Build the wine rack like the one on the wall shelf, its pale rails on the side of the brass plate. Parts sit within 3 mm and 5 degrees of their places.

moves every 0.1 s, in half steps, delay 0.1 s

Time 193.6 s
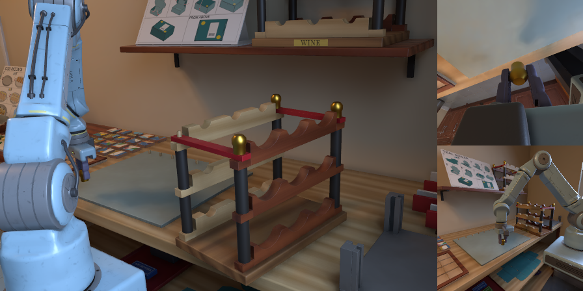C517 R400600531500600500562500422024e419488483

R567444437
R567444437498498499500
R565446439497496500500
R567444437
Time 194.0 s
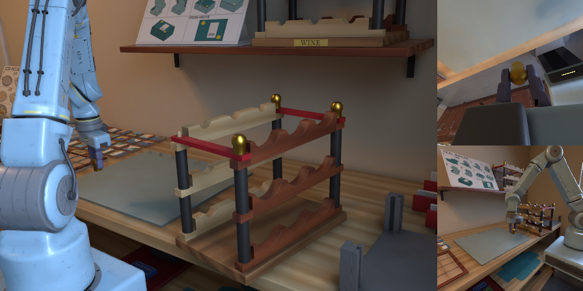C517 R415588517500600500564500423024e427476467

R567446437500498500500
R568444435
R567446437498498499500
R567446437498498499500
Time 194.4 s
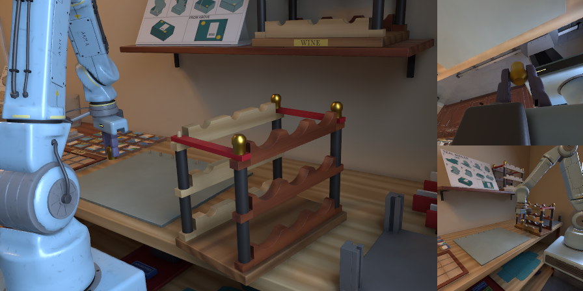C517 R430576503500600500565500424024e431467447

R568446435
R568446435500498500500
R567448437
R569448436498498499500
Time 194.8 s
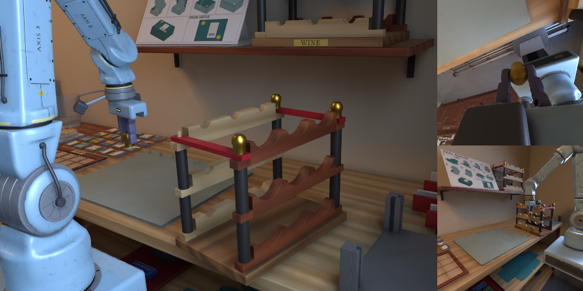C517 R445564489500600501566500425024e427463429

R568448435498498499500
R568450438498498499500
R571452435
R573460434499498502500
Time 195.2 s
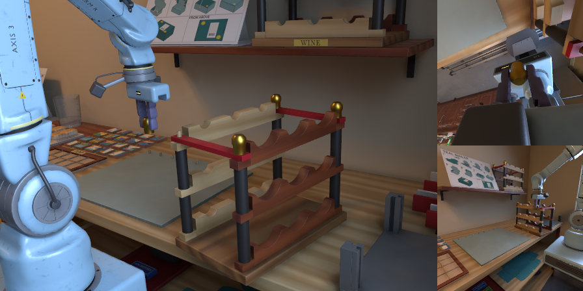C517 R460553475500600500567500426024e421462416

R572468436
R559484451498498499500
R542496468
R523500485
